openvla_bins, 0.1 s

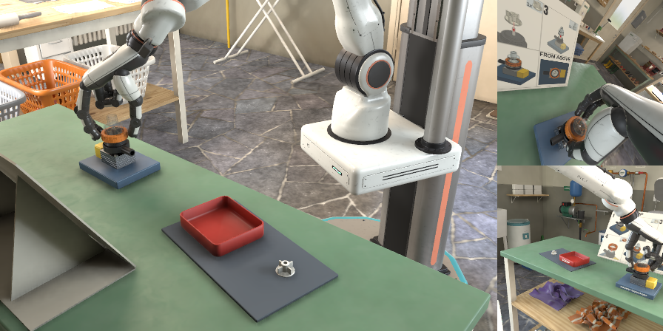R -298 -80 1162, 3 88 47, -100 0 7, 59, tips 22 26 177, 34 106 178, 9 106 178, -14 57 94, -30 55 84. Camera 1355, -2 -88 -47

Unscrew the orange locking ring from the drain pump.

128 128 128 129 155 143 111 128 128 128 128 128 128 128 128 128 128 128 128 128 128 128
